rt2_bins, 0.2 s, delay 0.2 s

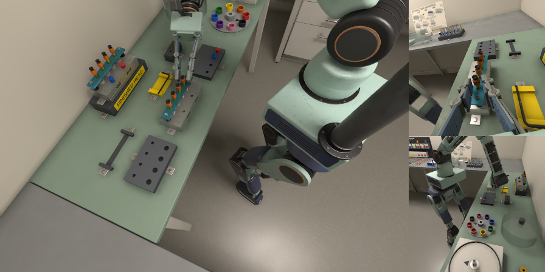R 367 222 948, -57 69 -44, 77 64 1, 22. Camera -26 465 1430, 35 -27 -90, -68 -73 -5

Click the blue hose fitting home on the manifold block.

0 134 121 135 128 128 128 215
